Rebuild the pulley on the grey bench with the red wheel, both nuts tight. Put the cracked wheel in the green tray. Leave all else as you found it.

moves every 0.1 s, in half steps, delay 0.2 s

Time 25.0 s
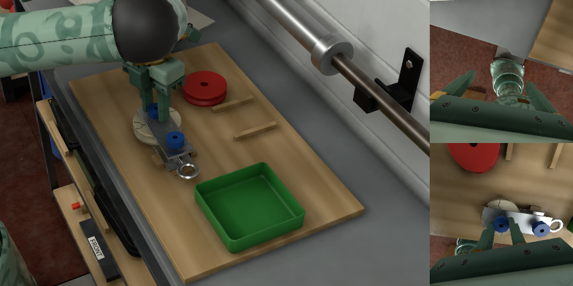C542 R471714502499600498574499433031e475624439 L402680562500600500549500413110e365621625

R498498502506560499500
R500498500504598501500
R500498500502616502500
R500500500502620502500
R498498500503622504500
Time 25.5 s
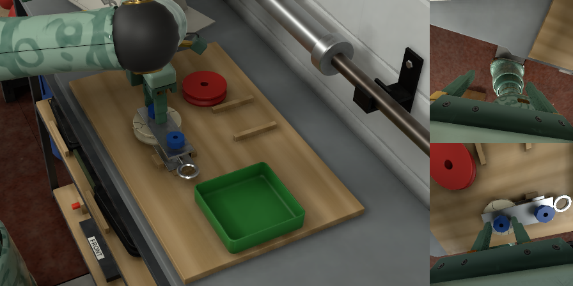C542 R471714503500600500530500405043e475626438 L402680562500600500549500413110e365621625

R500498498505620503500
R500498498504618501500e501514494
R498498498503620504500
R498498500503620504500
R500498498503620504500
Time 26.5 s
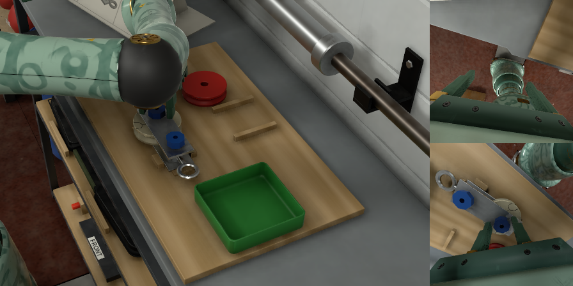C542 R471714503500600500412500547043e476638433 L402680562500600500549500413110e365621625

R500498500503618504500
R498498498503620504500
R498498498503620504500
R500498498505620503500
R500498498502618502500e499516496
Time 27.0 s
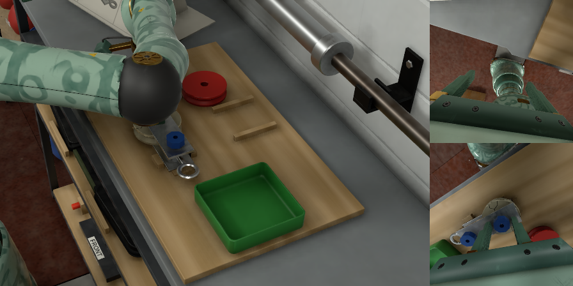C542 R471714503500600500493500600043e476642432 L402680562500600500549500413110e365621625

R498500498502618502500
R498498500503620504500
R500498500503620504500
R500498498502612502500
R498498498502574502500
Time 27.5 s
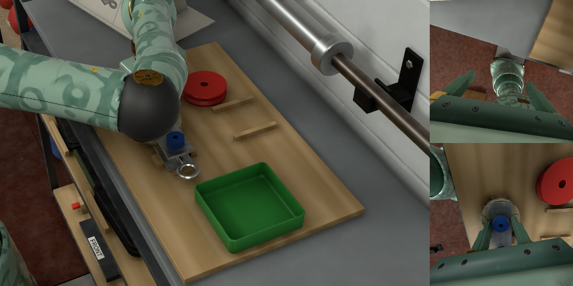C542 R472714503500600500587500550043e475648431 L402680562500600500549500413110e365621625

R498498500502534500460
R498498500500512500460
R498498500500502500460
hold
R502498500500490500500
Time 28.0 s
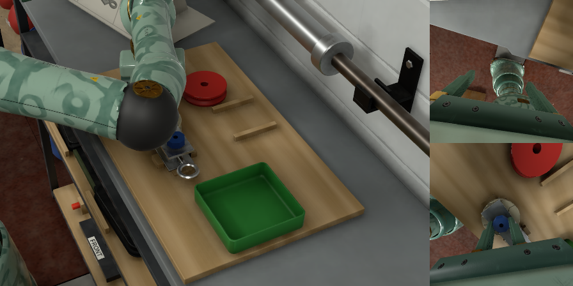C542 R471714503500600500600500504031e474652430 L401680562500600500549500413110e365621625

R502498500500448498500
R500498500497404496500e504474501
R500498500497384496500
R500498500495378495500
R500498500495380493500
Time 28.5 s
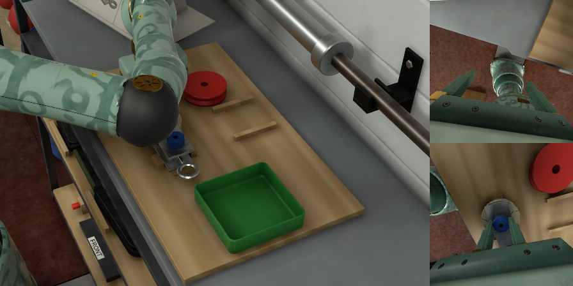C542 R471714503499600501587500550031e475650430 L402680562500600500549500413110e365621625

R498498500497380492500
R498498498497380494500
R498498498497380494500e501472510
R498500498497380494500
R498500498497380494500
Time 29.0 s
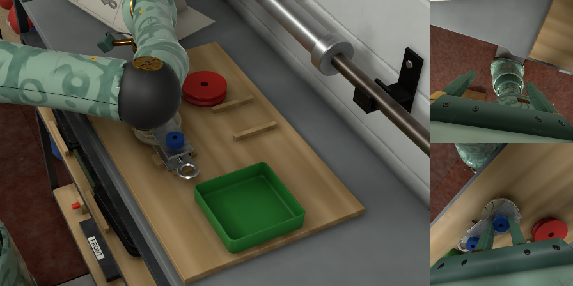C542 R472714503499600500492500600031e475644431 L402680562500600500549500413110e365621625

R500500498497382494500
R500500498497382494500
R500500498497380494500
R500500498497378494500
R502500498497382494500e500472512
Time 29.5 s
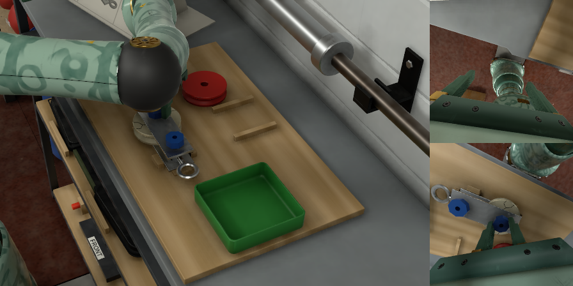C542 R471714503499600500407499536031e476637433 L401680562500600500549500413110e365621625

R502500498499382494500
R502500498499380494500
R502500498499380494500
R504500497501382494500
R504500499501380494500
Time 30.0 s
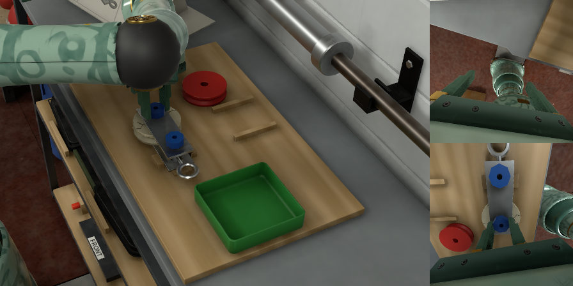C542 R471714503499600499436498424031e475630436 L401680562500600500549500413110e365621625

R504500499501380494500
R504500499501380494500
R504500501501380494500
R502500502503386495500
R502500502503420495500
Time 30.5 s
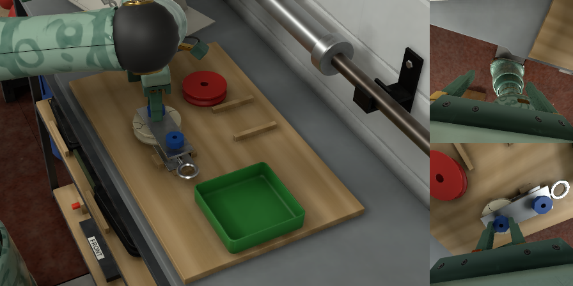C542 R471714502499600498531498405031e475626438 L401680562500600500549500413110e365621624

R500500502504456497500
R500500502504482497500
R500500502504494497500
hold
hold
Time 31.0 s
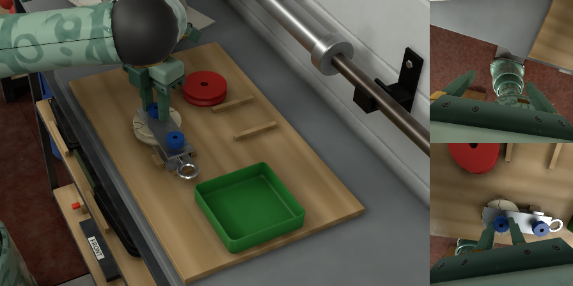C542 R471714502500600499574499433031e475624439 L402680562500600500549500413110e365621624

R498498500500500500500
hold
hold
hold
R498498498500500500500
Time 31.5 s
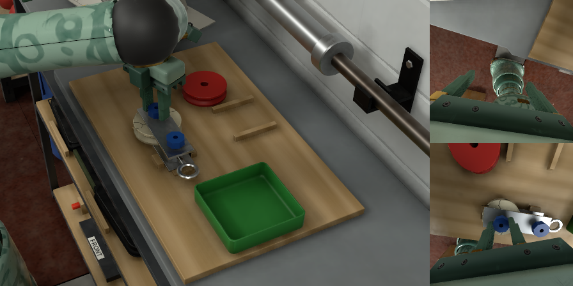C542 R471714502499600498575500434031e475624439 L402680562500600500549500413110e365621625

hold
hold
hold
R498498500502502498512
R498498500504512497500
R500498502504530497500
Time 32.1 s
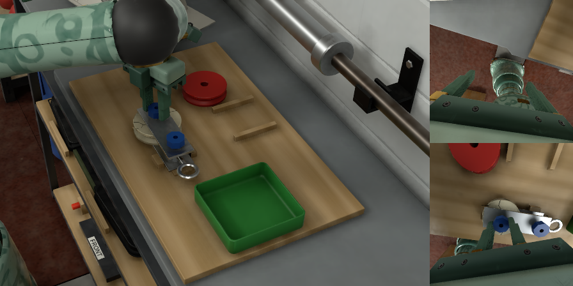C542 R471714502499600498575500434031e475624439 L402680562500600500549500413110e365621625

R500498502502566500500
R500500500502600502500
R500500498502616502500
R500498498503620504500
R500498498505620503500
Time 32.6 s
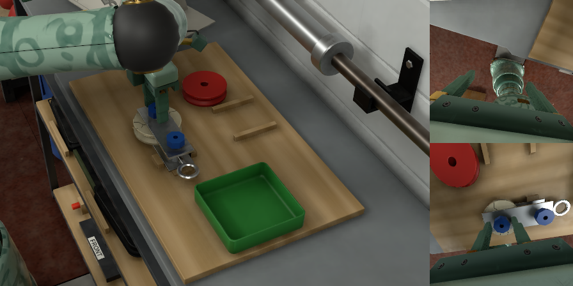C542 R472714503500600500526499403043e475627437 L402680562500600500549500413110e365621625

R498498498505620503500
R498498498502620502500e501514496
R500498498503620504500
R500498500503620504500
R498498498503620504500
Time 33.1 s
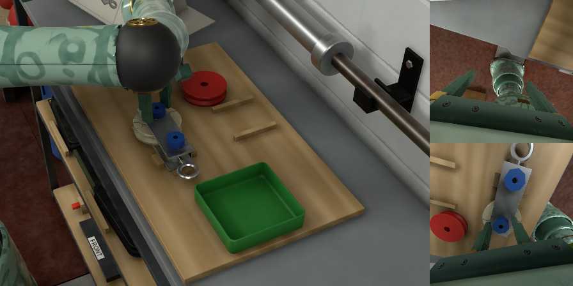C542 R472714503500600500432500427043e475631435 L402680562500600500549500413110e365621625

R500498500502620502500
R500498500502620502500
R498498498502618502500
R498498498504618501500e499516496
R498498498505620503500
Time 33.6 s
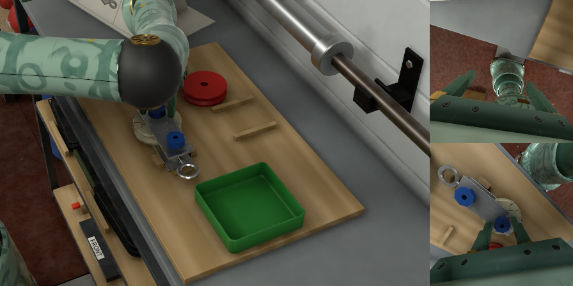C542 R472714503500600499408500540043e476638433 L402680562500600500549500413110e365621625

R500498500505620503500
R500500498503620504500
R500500498503620504500
R500498498503620504500
R498498500502612502500
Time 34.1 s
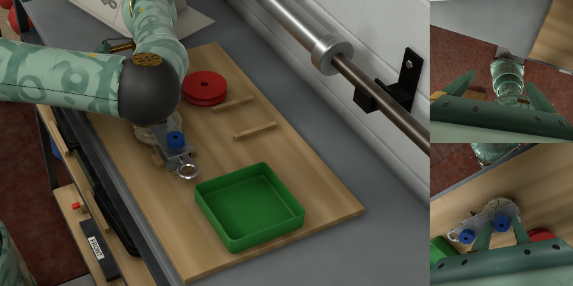C542 R472714503500600500486500599043e475643431 L402680562500600500549500413110e365621625

R498498500502580502500e500510502
R498498500502544500460
R500498498500518500460
R498498498500504500466
hold
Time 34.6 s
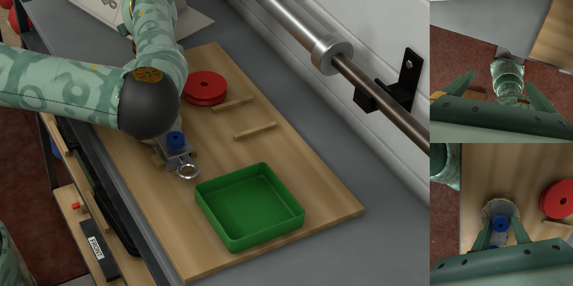C542 R472714503501600500564499577034e475647431 L402680562500600500549500413110e365621625

R500498500500492500500
R500498500498452498500
R498498500498408498500
R498498500497388496500
R498498498495386495500
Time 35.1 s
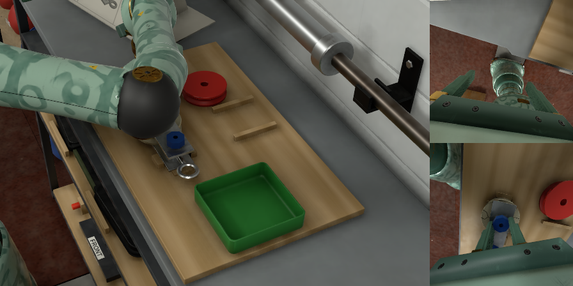C542 R472714503500600500545500589031e475646431 L402680562500600500549500413110e365621625

R498498498495386495500
R498498498495386495500
R497498496495386495500
R497498496495384495500e501472510
R499498496495386495500
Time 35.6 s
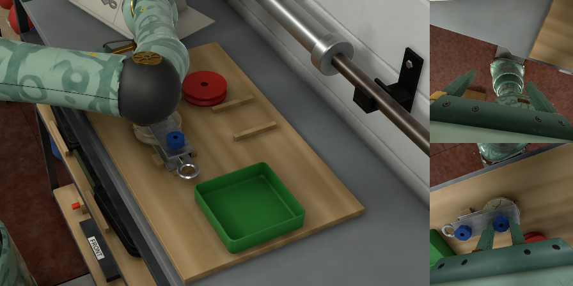C542 R472714503500600501453499588031e476642432 L402680562500600500549500413110e365621625

R499498496495386493500
R501498494495386493500
R501498496495384493500
R503498495495384493500
R503498495497384492500
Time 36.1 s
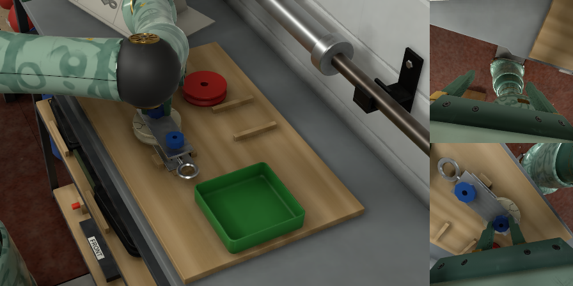C542 R471714503499600501401499489031e476635434 L401680562500600500549500413110e365621625

R504498497499386492500
R506498497499386492500e498472512
R506498497501384492500
R504498497499392494500
R504498499497426496500
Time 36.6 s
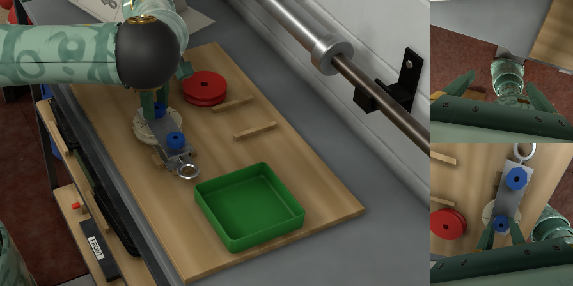C542 R471714503499600500453499412031e475630436 L402680562500600500549500413110e365621624

R504498499499462496500
R504494499500484498500
R504490499
R504490501
hold
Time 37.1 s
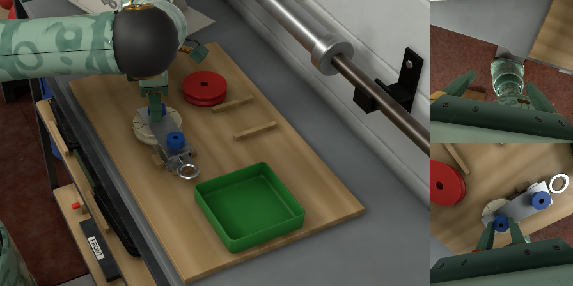C542 R471714503499600500511500401031e475627437 L401680562500600500549500413110e365621624

hold
R502496500502502498500
hold
R502492502502506498500
R500478502500526498500
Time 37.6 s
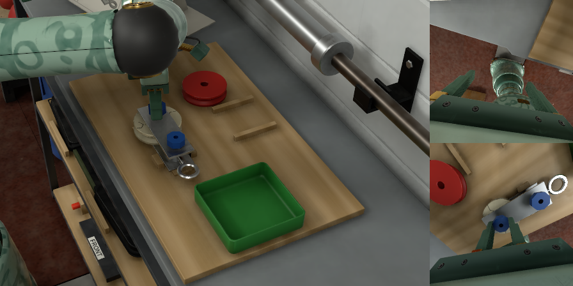C542 R471713503499600500511500401031e475627436 L402680562500600500549500413110e365621624

R497466508502548500500
R482472529502570502500
R469486551502584502500
R463496566503592504500
R463498568503594504500
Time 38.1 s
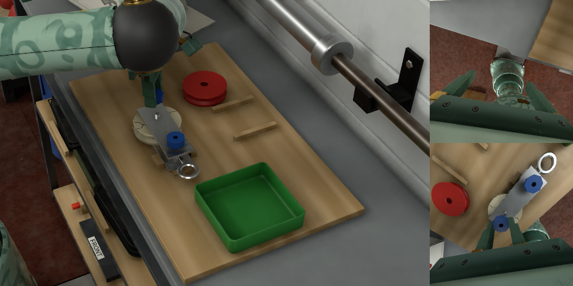C542 R468708509501600500462500408031e475626441 L402680562500600500549500413110e365621624

R464504562502594502500
R469512551502590502500
R477524536504582501500
R487532522504572501500
R495542509502566502500
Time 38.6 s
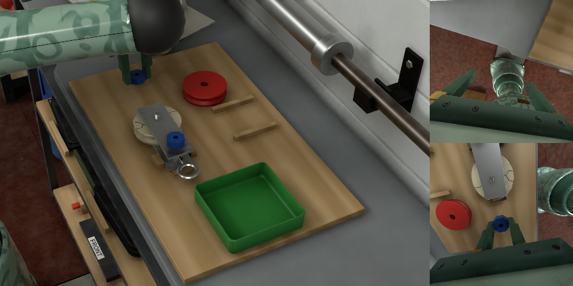C542 R460711524501600499406500467031e476633457 L402680562500600500549500413110e365621624

R498548502502564502500
R500544500502558502500e501534506
R500536500502546502500
R498522498500526500500
R498508498
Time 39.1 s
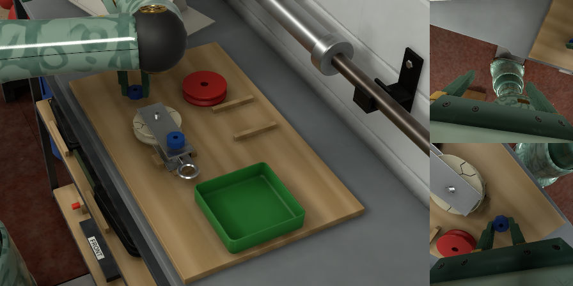C542 R460722525500600500402500518031e477641459 L402680562500600500549500413110e365621625

hold
hold
R500500498502500500517
hold
hold
hold
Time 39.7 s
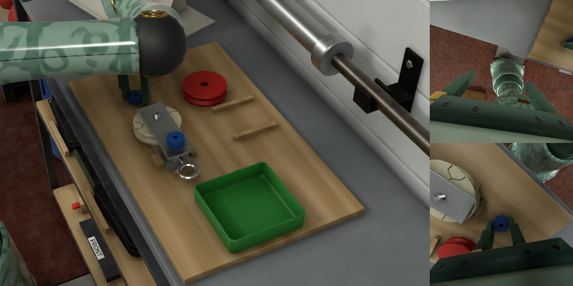C542 R460724525500600500403500525031e477643459 L402680562500600500549500413110e365621625

hold
hold
R498494500500504500500
R498476500500524500500
R498454498500548500500
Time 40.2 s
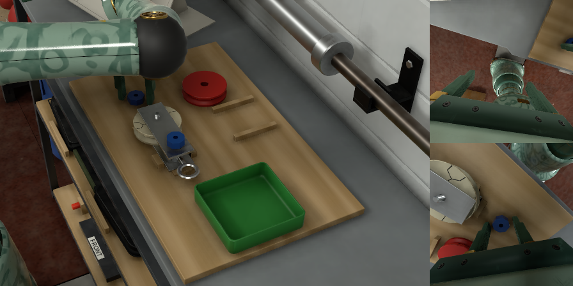C542 R460724525500600500403500525048e477644459 L402680562500600500549500413110e365621625

R499434496500570502500
R499426492503586504500
R505434481503594504500
R513446466500596502500
R523464448500596502500
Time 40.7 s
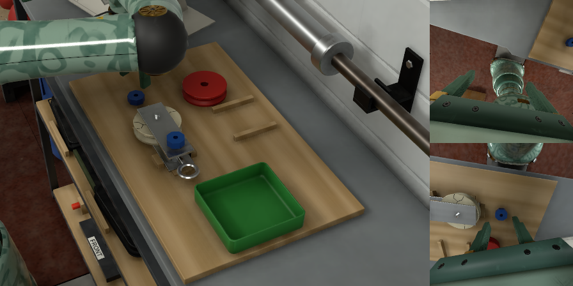C542 R460710524500600501433500574048e477639456 L402680562500600500549500413110e365621625

R531480435502596502500
R538490424503596504500
R539494420501594504500
R539494420500594502500
R537494420500594502500
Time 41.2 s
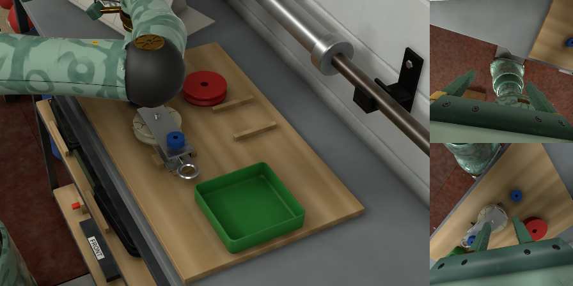C542 R469703506500600501526499597048e476640434 L402680562500600500549500413110e365621625

R537492420500594502500
R536492424502590502500
R528496438500572502500e476500445
R518496457500550500500
R509496479500526500500
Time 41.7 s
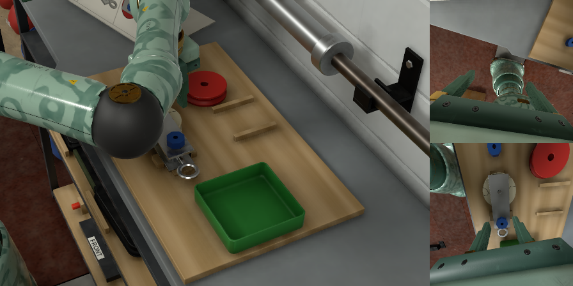C542 R478702488500600501586500551048e470643417 L402680562500600500549500413110e365621625

hold
hold
hold
hold
hold
hold
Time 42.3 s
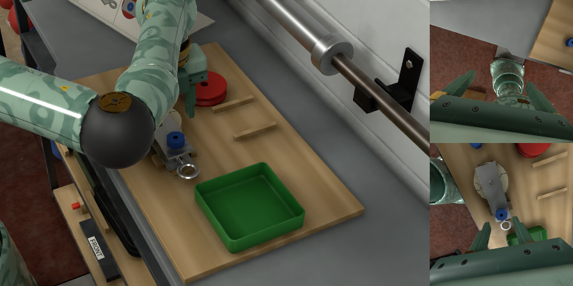C542 R480701484500600500593500536048e468643412 L402680562500600500549500413110e365621624

R500514500500518500500
R500530500500536500500
R500540500500542500500
R498544500502538500496
R498542500502524500500
R498534498
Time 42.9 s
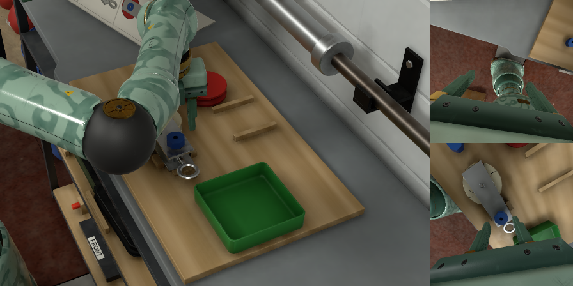C542 R480709484500600499599500512048e468646412 L402680562500600500549500413110e365621624

R500520498
R500508500500500500460
R498502500500500500460
R498500500500500500490
R498500500500500500490
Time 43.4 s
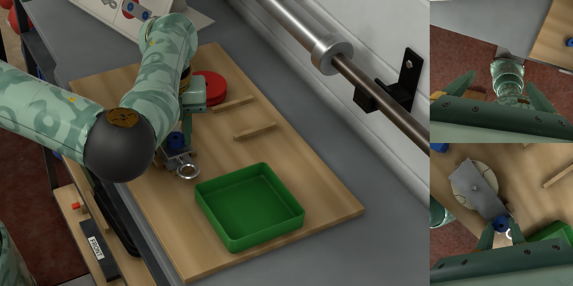C542 R480715484500600500600500505031e468650413 L402680562500600500549500413110e365621624

R498500500500492500490
R498500500498452500500
R498500500498408498500
R498500500495386497500e505484503
R496500501495384495500
R496500501495382495500
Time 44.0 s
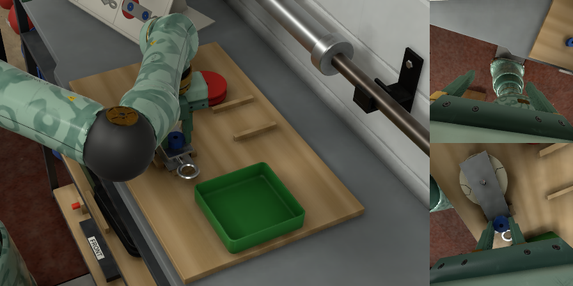C542 R480715484500600500592500539031e468649413 L402680562500600500549500413110e365621624

R496502501497382496500e505480507
R496502501497382496500
R496502501497382494500
R496502501497382494500
R496502501497382496500
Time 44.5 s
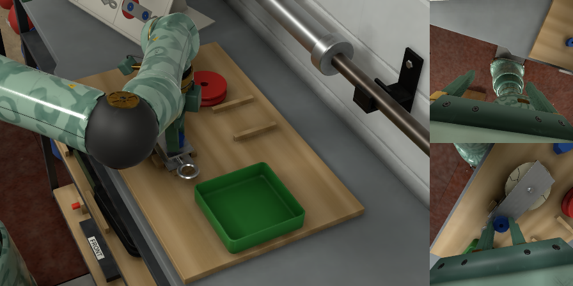C542 R481715484500600500499500600031e469643414 L402680562500600500549500413110e365621625

R496502499495382497500
R496500499495382495500
R496500499495382495500e503482510
R496500499495382495500
R496502499495382495500
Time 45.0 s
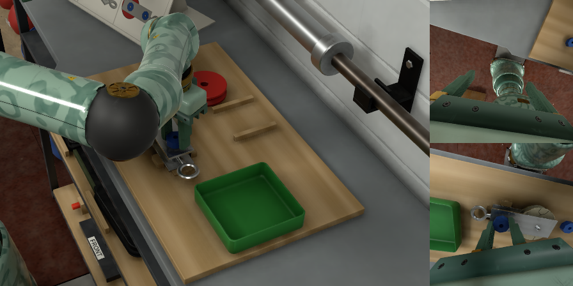C542 R481715484499600501416499555031e469641414 L402680562500600500549500413110e365621625

R498502500495384495500
R498502500495384495500
R498502500495384493500e503480510
R498502500497382492500
R498502500497382494500
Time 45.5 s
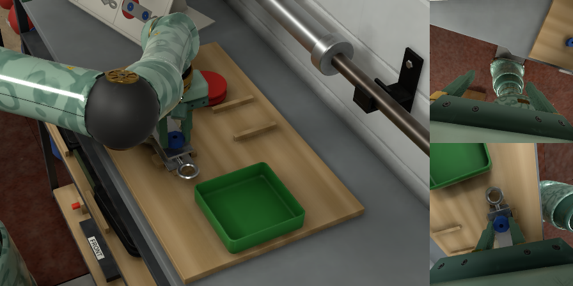C542 R480715484498600500412499452031e469637415 L402680562500600500549500413110e365621625

R500502500497382494500
R500502502497382494500
R498502502499384494500
R498502502499390494500e501480506
R498502502501422496500
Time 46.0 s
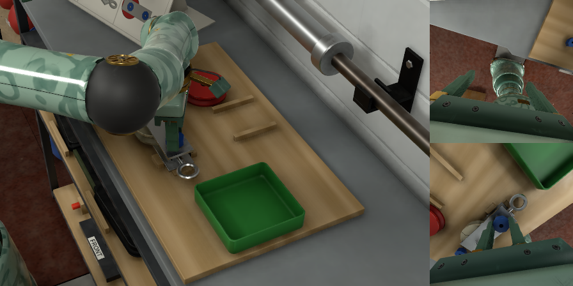C542 R480715484499600499502499400031e470632417 L402680562500600500549500413110e365621624

R498502502502460498500
R498502502502484498500
hold
hold
R498498500500500500500
